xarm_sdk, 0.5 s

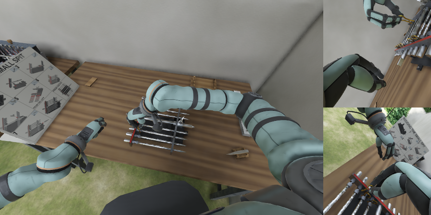R 388 -7 164, 0 -4 -100, 42 91 -4, 0, tips 12 33 104, 17 45 105, 3 44 105. L 438 139 137, 60 -16 -78, -57 61 -56, 3, tips 13 -32 105, 18 -47 105, 3 -47 105. Base. Camera 110 -19 614, 60 -17 -78, -25 -97 2
right.set_servo_cartesian([387.6, -6.7, 163.8, -177.7, 0.8, 155.2])
right.set_gripper_position(0)
right.move_thumb(12.4, 33.2, 104.1)
right.move_index(17.4, 44.8, 105.0)
right.move_middle(3.3, 44.3, 105.4)
left.set_servo_cartesian([438.3, 138.5, 136.6, -144.4, 15.9, -125.8])
left.set_gripper_position(34)
left.move_thumb(12.8, -31.6, 104.5)
left.move_index(17.5, -47.2, 105.3)
left.move_middle(3.4, -47.4, 105.0)
base.move(0.0, 0.0, 0.0)

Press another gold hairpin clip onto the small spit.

right.set_servo_cartesian([389.4, 10.3, 130.5, -179.8, -0.1, 154.2])
right.move_thumb(13.6, 41.1, 101.0)
right.move_index(17.4, 40.8, 103.4)
right.move_middle(3.6, 41.9, 104.0)
left.set_servo_cartesian([438.2, 138.3, 136.4, -144.5, 16.0, -125.9])
left.set_gripper_position(35)
left.move_thumb(13.0, -31.5, 103.9)
left.move_index(17.5, -48.0, 105.3)
left.move_middle(3.4, -47.4, 105.9)
